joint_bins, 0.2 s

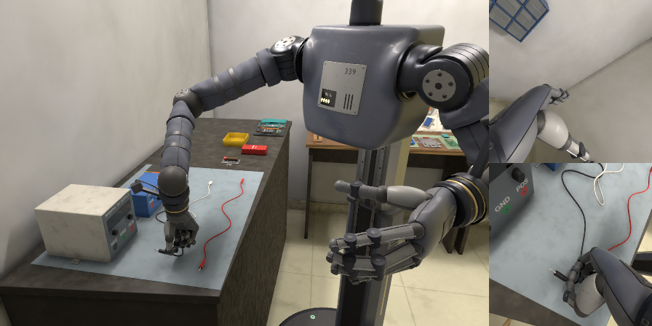R joints 64 35 -95 86 -111 77 16, 521 -180 27, 41 29 -86, -65 -57 -50, 0, tips 17 38 107, 19 52 109, 6 44 67, -10 42 59, -21 41 54. L joints -12 32 27 133 59 -45 84, 487 306 378, 60 -80 -5, -78 -60 16, 96, tips 15 12 123, 21 -106 124, 4 -106 125, -13 -107 122, -28 -104 102. Torso joints 854. Base. Camera 792 524 603, -54 -74 -39, -80 60 -2

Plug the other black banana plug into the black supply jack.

128 128 128 127 128 128 128 0 128 129 127 128 127 127 128 128 127 128 128 127 128 128 128 128 128 128 128 128 128 128 255 128 128 128 128 128 128 128 128 128 128 128 128 128 128 128 128 128 128 128
